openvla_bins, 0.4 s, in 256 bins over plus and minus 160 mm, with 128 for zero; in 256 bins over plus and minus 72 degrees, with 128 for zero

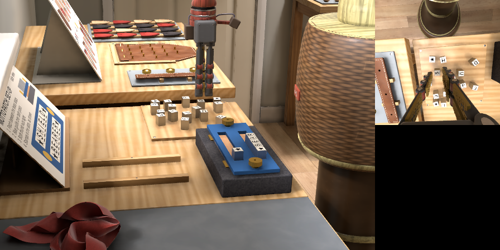R 39 -100 1621, 0 94 35, 14 35 -93, 28. Camera 555, 1 -93 -36

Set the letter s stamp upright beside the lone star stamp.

128 130 130 128 128 128 55
